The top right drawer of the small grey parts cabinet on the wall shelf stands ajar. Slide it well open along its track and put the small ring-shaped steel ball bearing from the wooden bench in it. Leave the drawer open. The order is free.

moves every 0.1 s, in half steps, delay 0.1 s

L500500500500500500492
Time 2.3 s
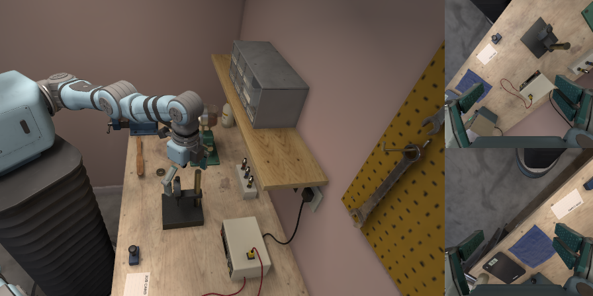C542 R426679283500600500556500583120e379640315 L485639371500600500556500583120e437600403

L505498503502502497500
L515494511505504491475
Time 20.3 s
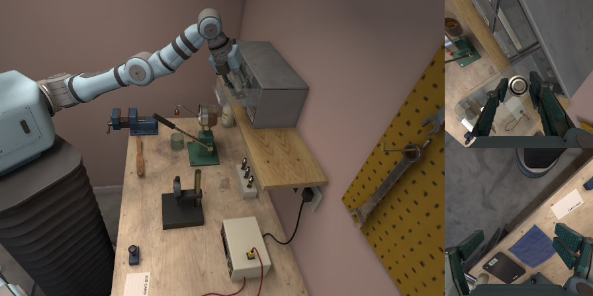C542 R426679283500600500556500583120e379640315 L522605442548586514584459464041e446592436

hold
hold
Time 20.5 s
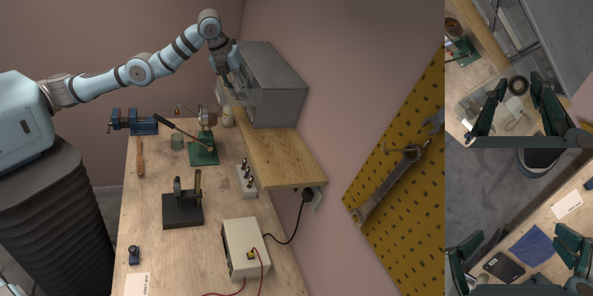C542 R426679283500600500556500583120e379640315 L522605442548586514584459464048e447593436

hold
hold
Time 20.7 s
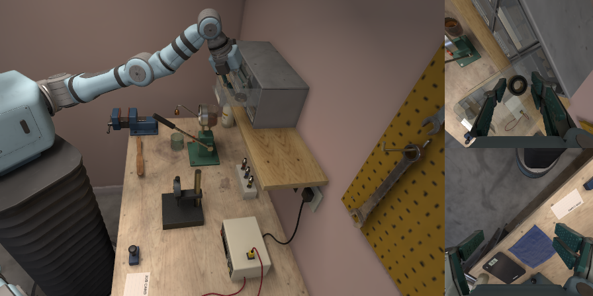C542 R426679283500600500556500583120e379640315 L522605442548586514584459464048e447593436

L496490500
L489472499502500497500
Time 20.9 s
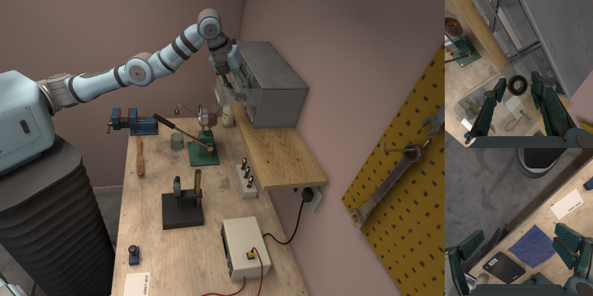C542 R426679283500600500556500583120e379640315 L522605442548586514584459464048e447593436

L481452496501500494500
L475436495502500492500
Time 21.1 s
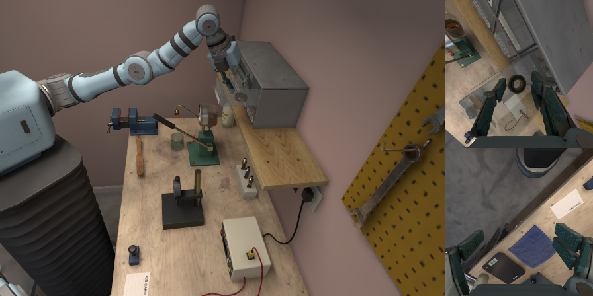C542 R426679283500600500556500583120e379640315 L520601442550585515583458464048e446591436

L471426495502500492505
L469424494501500489500
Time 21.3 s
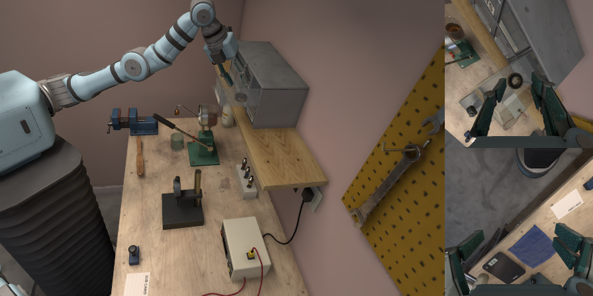C542 R426679283500600500556500583120e379640315 L518594441552584515582456464048e444588435

L467422493502500488530
L463416493503500486500
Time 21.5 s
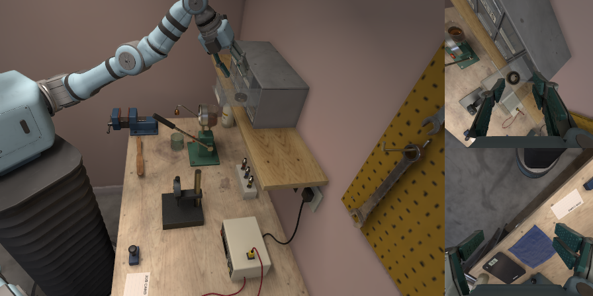C542 R426679283500600500556500583120e379640315 L514586441556582516580452464055e442584434

L463422493503500486529
L471440495502500488500
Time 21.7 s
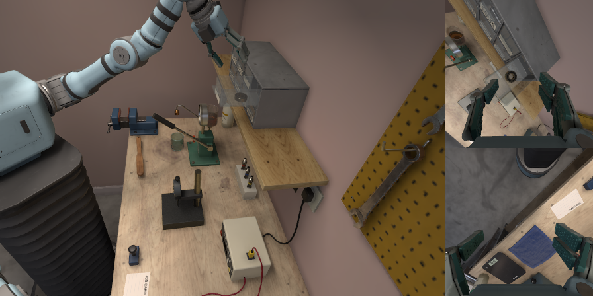C542 R426679283500600500556500583120e379640315 L510577440560578516577449463082e439580433

L483464497502500492500
hold
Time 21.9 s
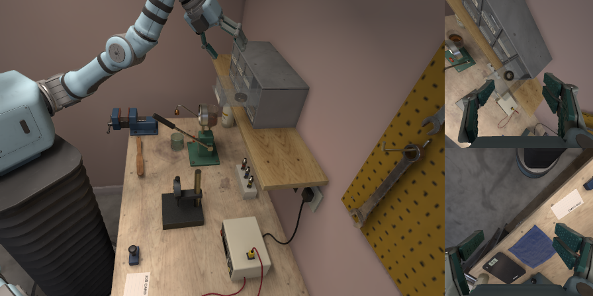C542 R426679283500600500556500583120e379640315 L507571439563576517575446462090e438578432

L500498500
hold
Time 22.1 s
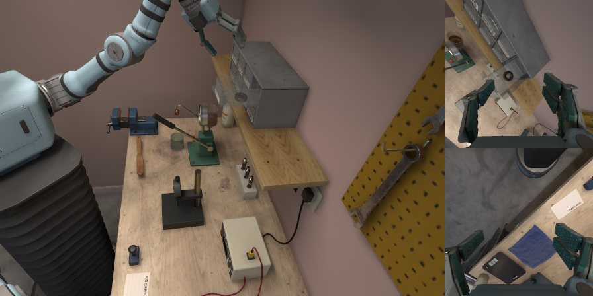C542 R426679283500600500556500583120e379640315 L507570439564575517575445462090e437577432

hold
hold
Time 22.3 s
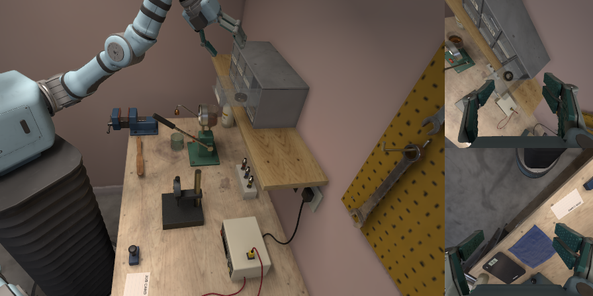C542 R426679283500600500556500583120e379640315 L507571439564575517575445462090e437577431

hold
hold
hold
